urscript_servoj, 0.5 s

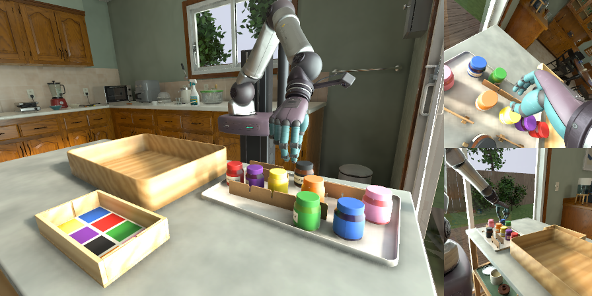R joints -69 40 -29 90 -25 30 70, 504 389 129, 5 0 -100, 100 0 5, 23, tips 15 27 124, 24 65 126, 6 65 126, -10 40 67, -22 39 60. Torso joints 661. Base. Camera 1013 546 298, -78 -56 -27, -57 82 -5
servoj([-1.2109, 0.6920, -0.4992, 1.5645, -0.4374, 0.5224, 1.2226])
rq_move(194)
set_thumb([0.015, 0.027, 0.124])
set_index([0.024, 0.065, 0.126])
set_middle([0.006, 0.065, 0.126])
set_ring([-0.010, 0.040, 0.067])
set_little([-0.022, 0.039, 0.060])
set_torso([0.661])
set_base([0.000, 0.000, 0.0000])

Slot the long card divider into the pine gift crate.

servoj([-1.1396, 0.8600, -0.5191, 1.5325, -0.4297, 0.3642, 1.2552])
rq_move(232)
set_thumb([0.015, 0.032, 0.124])
set_index([0.024, 0.061, 0.125])
set_middle([0.006, 0.061, 0.125])
set_ring([-0.010, 0.040, 0.065])
set_little([-0.021, 0.039, 0.059])
set_base([0.000, 0.000, -0.0001])
